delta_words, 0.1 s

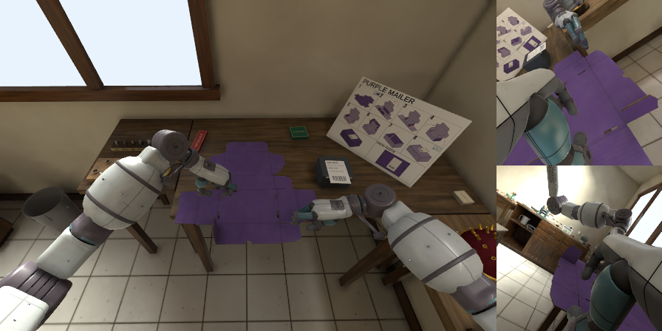R 178 687 336, -57 82 0, -82 -57 -1, 31, tips 23 21 141, 25 89 135, 8 55 93. L -110 645 430, -3 100 0, -100 -3 -3, 19, tips 25 -31 134, 25 -86 135, 8 -55 93. Base. Head 0 49. Camera 728, 0 75 66, 100 0 0

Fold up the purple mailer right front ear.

R down 1 tipaway 0 close 8t501509493i500497500m500500500 L right 0 tipaway 0 open 1t500500499i500500500m500501500 B500500500
